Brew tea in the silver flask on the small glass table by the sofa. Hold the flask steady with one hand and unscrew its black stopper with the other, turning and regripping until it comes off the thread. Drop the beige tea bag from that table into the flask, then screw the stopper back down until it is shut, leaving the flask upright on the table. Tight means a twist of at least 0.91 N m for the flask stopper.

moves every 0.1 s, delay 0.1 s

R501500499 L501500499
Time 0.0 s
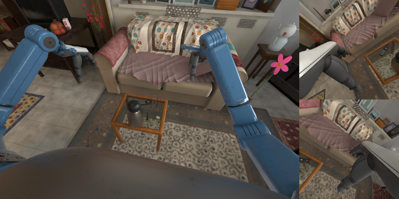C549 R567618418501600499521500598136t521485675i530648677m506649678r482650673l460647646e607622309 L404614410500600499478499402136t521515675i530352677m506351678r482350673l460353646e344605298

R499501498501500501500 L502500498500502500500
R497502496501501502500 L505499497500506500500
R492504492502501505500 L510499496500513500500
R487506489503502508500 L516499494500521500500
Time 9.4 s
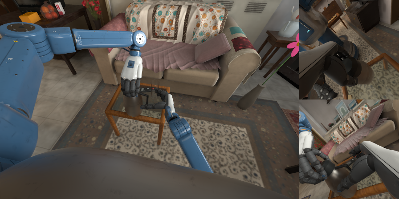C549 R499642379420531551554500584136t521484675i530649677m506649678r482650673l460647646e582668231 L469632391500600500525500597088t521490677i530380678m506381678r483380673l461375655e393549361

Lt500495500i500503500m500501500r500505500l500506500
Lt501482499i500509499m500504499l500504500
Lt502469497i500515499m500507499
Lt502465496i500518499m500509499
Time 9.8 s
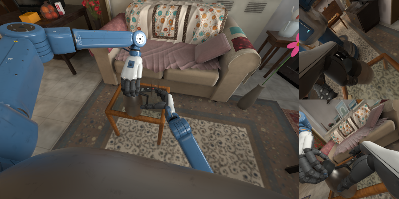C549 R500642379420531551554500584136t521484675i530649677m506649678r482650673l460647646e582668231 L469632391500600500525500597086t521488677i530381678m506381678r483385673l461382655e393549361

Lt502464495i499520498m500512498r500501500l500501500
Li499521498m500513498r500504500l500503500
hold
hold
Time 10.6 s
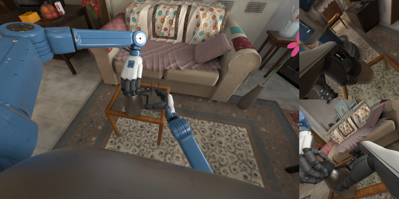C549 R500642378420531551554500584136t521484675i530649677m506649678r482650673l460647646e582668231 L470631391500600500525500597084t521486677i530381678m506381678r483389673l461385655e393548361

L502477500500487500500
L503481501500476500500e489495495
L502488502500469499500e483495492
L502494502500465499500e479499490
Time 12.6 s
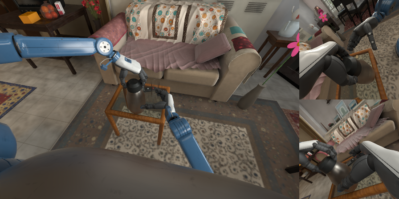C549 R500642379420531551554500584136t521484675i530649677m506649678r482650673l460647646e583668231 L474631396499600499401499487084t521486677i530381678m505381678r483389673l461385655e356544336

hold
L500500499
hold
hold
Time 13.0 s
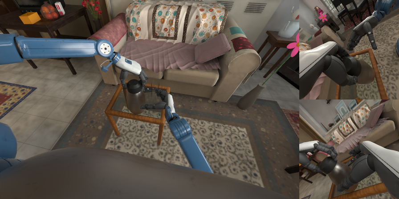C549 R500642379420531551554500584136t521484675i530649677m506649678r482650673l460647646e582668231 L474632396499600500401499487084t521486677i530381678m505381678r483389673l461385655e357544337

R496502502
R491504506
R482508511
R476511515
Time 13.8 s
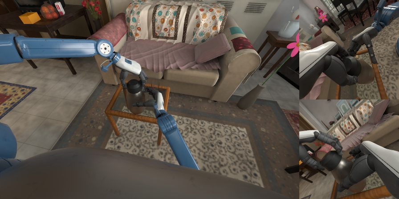C549 R484648389420531551553500585136t521484675i530649677m506649678r482650673l460647646e569669238 L474632396500600500401499487084t521486677i530381678m505381678r483389673l461385655e357544337

R480508512
R484507510
R489504506
R494503503
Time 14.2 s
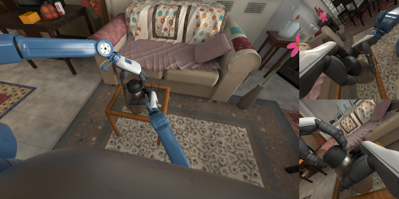C549 R476652394420531551553500584136t521484675i530649677m506649678r482650673l460647646e560668243 L474632396500600500401499487084t521486677i530381678m505381678r483389673l461385655e357544337

R498501501
hold
hold
R500500499500500501500t500502501i500499501m500498500r500498500l500499501 Lt500466495i499522498m501513497
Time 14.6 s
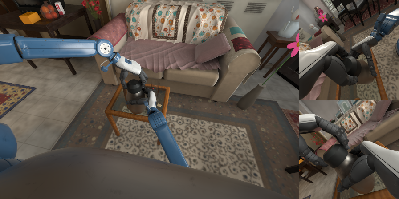C549 R475652395420531551554500584136t521484675i530649677m506649678r482650673l460647646e558668243 L474632396500600500401499487084t521486677i530381678m505381678r483389673l461385655e357544337

Rt500505501i500495501m500495500r500495500l500497502
Rt500504501i500495501m500495500r500495500
Rt500505501i500497500m500495500r500495500l500498501
Rt500506500i500506498m500495500r500495500l500497502
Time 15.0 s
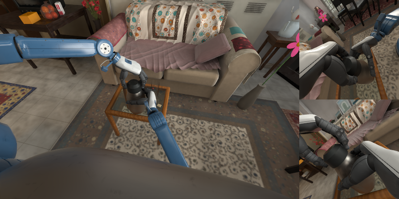C549 R475652395420530551554500584131t522489676i530640680m506644678r482644673l460643648e558668243 L474632396499600500401499487084t521486677i530381678m506381678r483389673l461385655e357544337

Rm500495500r500495500l500495502
Rt500504500m500499500r500501500l500496502
Rt500505500m500501500r500501500l500500501
Rt500506500
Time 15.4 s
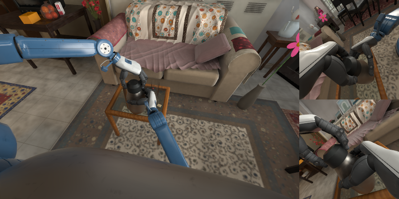C549 R475652395420530551554500584124t522496677i529642679m506643678r482644672l460639650e558668243 L474632396499600500401499487084t521486677i530381678m506381678r483389673l461385655e357544337

Rt500505500l500498501
Rt500505500m500499500l500496502
Rt500505500l500495502
Rt500501500l501500500
Rt500512501i500499501m500496501r500497501l500506497
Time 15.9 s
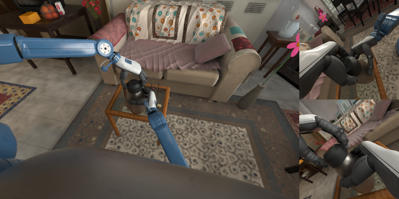C549 R475652395420530551554500584119t522502676i529642679m506643678r482644672l461633653e557668243 L474632396499600499401499487084t521486677i530381678m506381678r483389673l461385655e357544337

Rt500525500i500492502m500492501r500495501
Rt501536499i500486503m500489501r500494501
Rt501533498m500488500
Rt501534498i500489502m500486500r501493501l499502499 L500500499501497499500
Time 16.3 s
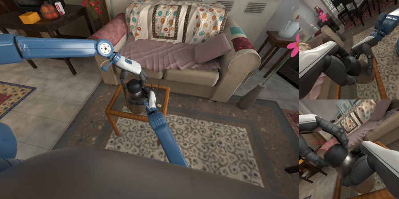C549 R474652394420530551554500584113t522506677i530637680m506643678r482644672l461636651e557668243 L474632396499600500401499487084t520486676i530381678m506381678r483389673l461385655e357544337

L501500499501494499500
L500500499501488499500
L501500499500482499500t505467496m500515498e495491494
L500500500500478500500
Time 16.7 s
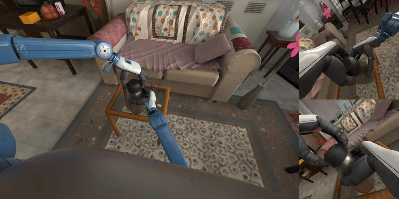C549 R474652395419530550553500585112t522507677i530637680m506643678r482644672l461635652e558668244 L474632396500600499403500475084t513485676i531381678m507379678r483388673l461385655e356543336

L500500501501476500500t514466496m499516497r500505499
L500499500501474500500t519466497i497520498
L500499500501473500500t522466497
Rt506533497i498487501m499485500r500495501l499502499 L502498497501474499500t521465496r500501500
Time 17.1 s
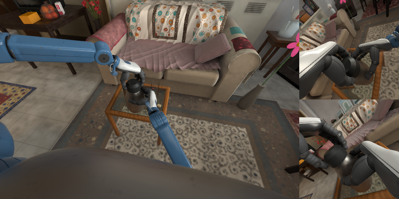C549 R475651394418530549552499586107t518510677i531635681m507641678r483641673l461635652e561668245 L474632397499600499417498445084t510486676i531383678m507380678r482390672l461385655e354540334

Rt508532497r500494501 L504498497502474499500t523464496
R498503502i498490500 L504498497502471499500t525464496i497518498r500502500
Rt510531498m498486500 L504498497501468500500t526464496i497516498m498515498r500505500
Rt505529498i498491501m499490500 L504497496501465499500t513465496i499517498m499513498r501504500
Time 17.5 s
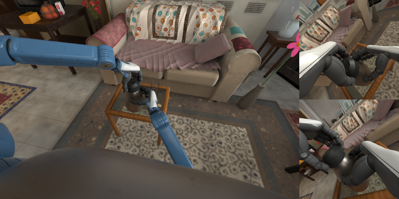C549 R476651394418531549551499586098t518514676i530632680m507635678r483635674l461633653e563668245 L473632398499600499443499418083t510486676i530385678m507380678r481388672l461385655e355541334

Rt504519499i499496501m500497500r500500499 L506500494501462499500
Rt503510500i500501500m500499500 L505502494500459499500e532501528
Rt504501500i500503499m500503500 L506503493498456500500e543497535
Rt504494501i500508498m500504500 L506503492496454500500r501505500e549498537
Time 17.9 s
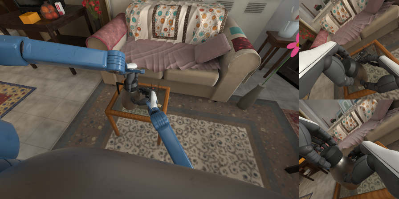C549 R476652394418531549551500586088t518522676i529630681m506632678r483635673l461633653e562668244 L473631399501600503504503400082t507484675i531384679m507377677r481384672l461385655e366543345

Rt503491501i500509498m500505500 L505503492496455500500e552500535
L506503492496464500500e542501527
Rt504499501 L507504494495481500500r501505500e526502516
L505505495r501505500e512501507
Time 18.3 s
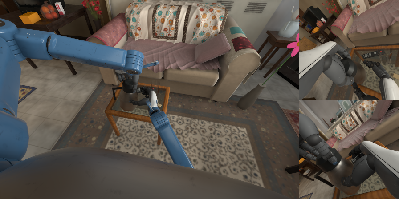C549 R476652394418531549551501586107t517509676i529639679m506636678r483635673l461633653e562668245 L473630398500600504548504412079t507481675i531386678m508375677r481378672l461385655e378543353

Le506501503
hold
Lr501505500
R500501500500500500500 L501497499500500500500
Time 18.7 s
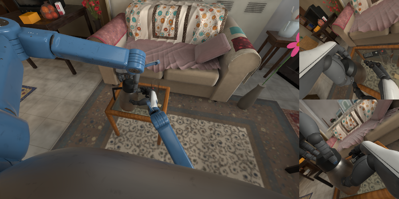C549 R476651394418531549551501586108t517509676i529639679m506636678r483635673l461633653e562668245 L473630398498600503549503413079t507481675i531385678m508375677r481377672l461385655e380543355

R500501499
hold
Rt502504500i500498500m500497500l500502499 Lt504469496m499516499r501503500
hold
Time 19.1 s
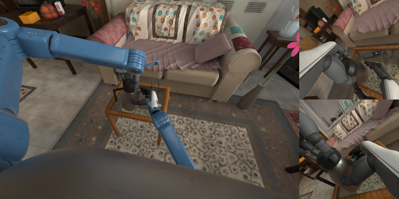C549 R476652393418531547550501586105t519511676i529639679m506636678r483635673l461633653e564668245 L472630398498600504548504412080t515482676i531385678m507377678r482380673l461385655e380542354

Rm500498500 L502499497t503469495
Rl499503499
Lt503470495
hold
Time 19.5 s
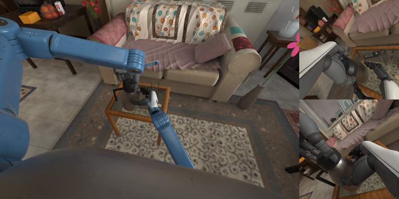C549 R476652393418531548551501586102t519512676i529637679m506634678r483635673l461632653e564668245 L472630398498600504548504413080t513481676i531385678m507376678r482379673l461385655e380543354

Lt502470495m500517498
hold
hold
Lt502470496i499516498
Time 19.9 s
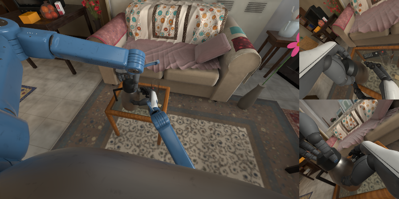C549 R476652393418531548551501586103t519512676i529637679m506634678r483635673l461634652e564668245 L473630398498600504548504413079t511481676i531385678m507376678r482379673l461385655e380543354

hold
hold
Lt502470495
hold
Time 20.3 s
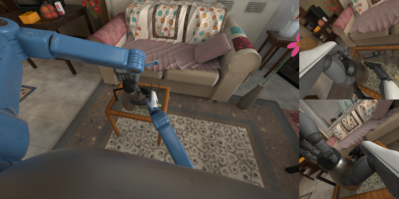C549 R476652393418531548551501586103t519511676i529637679m506634678r483635673l461634652e563668245 L473630398499600504549504413079t510482676i531386678m507376678r482379673l461385655e380543354

hold
hold
hold
Lt502470495m500517498r501504500
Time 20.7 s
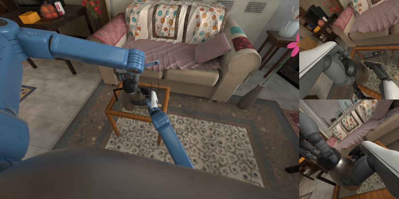C549 R476652393418531548551501586103t519511676i529637679m506634678r483635673l461634652e563668245 L473630398499600504549504413079t510482676i531386678m507376678r482379673l461385655e380543354

hold
hold
hold
hold
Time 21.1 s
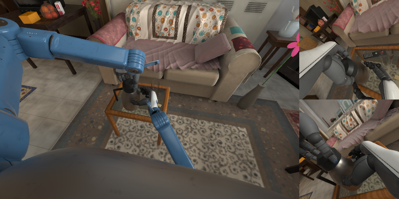C549 R476652393418531548551501586103t519511676i529637679m506634678r483635673l461634652e563668245 L473630398499600504549504413079t509481676i531386678m508376678r482378673l461385655e380543354

hold
hold
hold
Lt502471495r500504499
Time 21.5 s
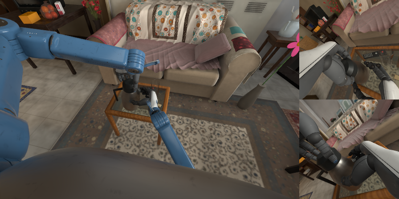C549 R476652393418531548551501586103t519511676i529637679m506634678r483635673l461634652e563668244 L473630398499600504549504413079t509481676i531386678m508376678r482378673l461385655e380543354

hold
hold
hold
hold
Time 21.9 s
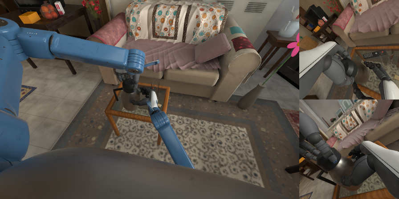C549 R476652393418531548551501586103t519511676i529637679m506634678r483635673l461634652e563668244 L473630398499600504549504413079t508481675i531386678m508376678r482378673l461385655e380543354

hold
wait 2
R500500499500500500500
hold
Rt502506500i500498500m500498500l500499501
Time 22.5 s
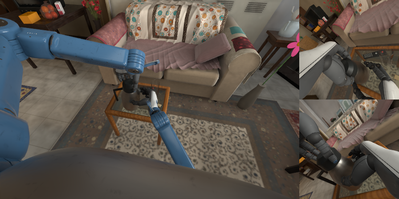C549 R476652393418532548550501586103t519511676i529637679m506634678r483635673l461634652e564668245 L473630398499600504549504413079t508482675i531386678m508376678r482378672l461385655e380543354

hold
hold
Rt502498501i500503500m500503500r499503500l500503499 L500498499
Rt502486502i501509500m500511501r499509500l500508496 L499498500498500500500
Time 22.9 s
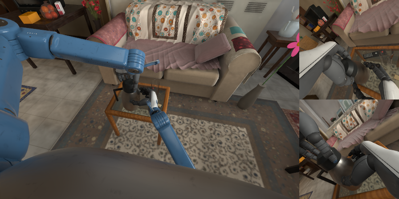C549 R476652393418532548550501586100t519512676i529635679m506632678r483635673l461633653e564668245 L473630398499600503549504413079t508482675i531386678m508376678r482378672l461385655e380543354

Rt502480501i501512499m500516500r500513500l500513494 L498498502497500499500
Rt502482499i500509498 L497498504497500499500
Rt500486497m500506499r500506500 L496498506497500499500i500513499
R501500499l499504498 L495498507497500499500
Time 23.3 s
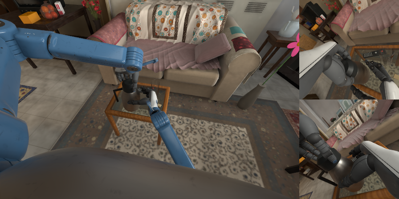C549 R476652393418532548551501586133t522493677i530646678m506647678r482648673l461643648e563668245 L472630400501600500549499413079t508482675i531387678m508377678r482379672l461385655e378543353

L495498507497500499500
L496497506497500499500
L496497505498500499500
L497497504499500499500
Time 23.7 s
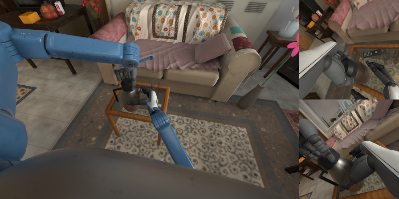C549 R476652393418531548551501586136t521485675i530647677m506649678r482650673l460647646e563668244 L470631402504600494549493413079t508482675i532387678m508377679r482379672l461385655e375544351

L498497502499500500500
hold
L500497500
hold
